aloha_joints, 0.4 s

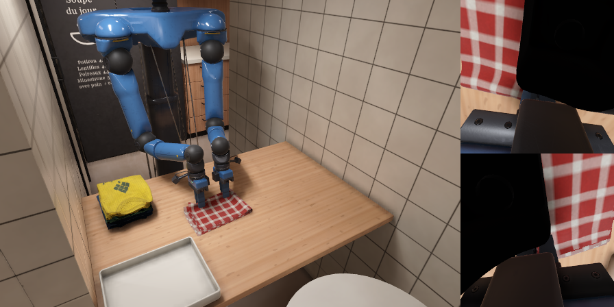R joints -23 11 96 -5 -97 -70, 507 -53 19, 20 -1 -98, 98 3 20, 11. L joints -21 9 99 -4 -97 -67, 503 66 22, 20 -1 -98, -98 -3 -20, 6. Torso joints 667. Base. Camera 1379 -390 829, -75 41 -52, 47 88 1
[-0.374, 0.153, 1.730, -0.070, -1.690, -1.178, 0.06, -0.407, 0.185, 1.682, -0.088, -1.689, -1.216, 0.12, 0.667, 0.000, 0.000, 0.000]

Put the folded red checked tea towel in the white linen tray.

[-0.373, 0.139, 1.826, -0.084, -1.689, -1.184, 0.05, -0.426, 0.182, 1.770, -0.140, -1.706, -1.216, 0.00, 0.667, 0.000, 0.000, 0.000]
